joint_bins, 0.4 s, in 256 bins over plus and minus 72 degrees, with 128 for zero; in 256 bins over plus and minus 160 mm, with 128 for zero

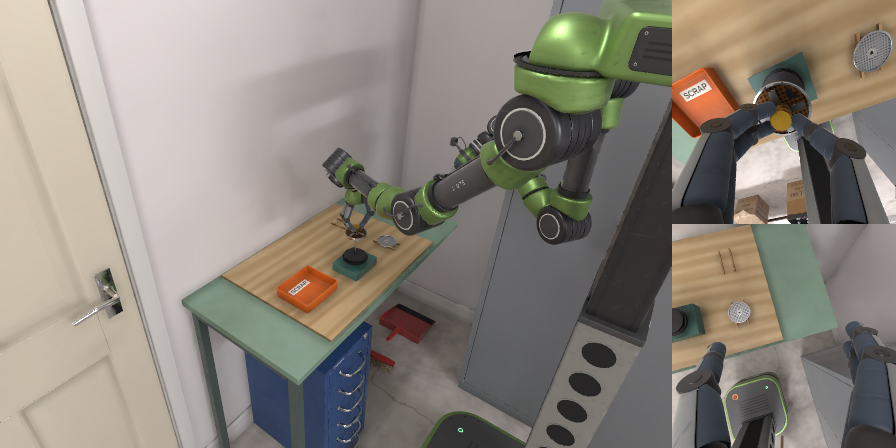R joints 33 -10 133 46 -104 75, 443 -342 1134, 50 -17 -85, -20 -98 8, 126, tips 0 -75 146, 12 74 147, -12 74 147. L joints -20 37 56 39 -98 85, 607 -48 1030, 0 1 -100, -49 -87 -1, 16, tips 0 16 145, 12 -17 147, -12 -17 146. Torso joints 812. Base. Camera -57 962 1795, 50 -68 -53, -80 -61 2

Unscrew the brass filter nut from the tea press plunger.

128 128 128 128 128 128 255 128 128 128 128 128 128 128 128 128 124 112 154 102 169 207 2 128 126 126 128 129 127 128 130 127 128 128 128 128
